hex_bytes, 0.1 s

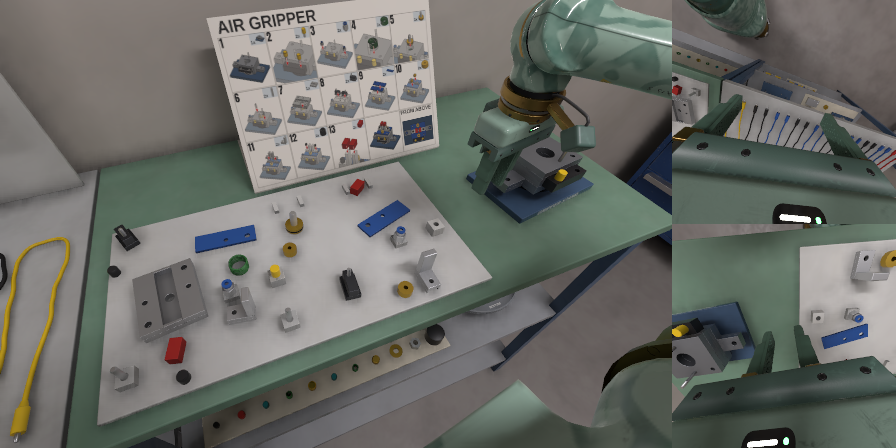R 237 340 387, -1 100 1, -86 0 -51, 29. L -446 186 -118, -1 100 0, -88 0 -48, 110. Base. Head -29 49. Camera 1310, 0 75 66, 100 0 0

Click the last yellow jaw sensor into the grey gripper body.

7C692F8027F98047E4BD6800800800800800800000800800800800800
